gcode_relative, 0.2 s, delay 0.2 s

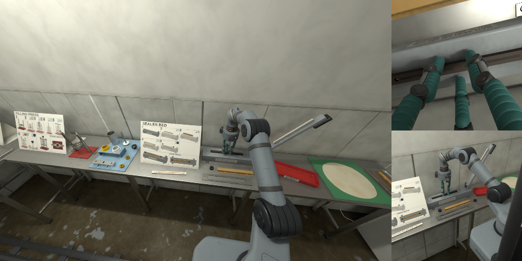R 674 43 85, -1 0 -100, -50 87 0, 37. Camera 26 180 776, 77 10 -63, 13 -99 0

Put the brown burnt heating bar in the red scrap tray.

G4 P0
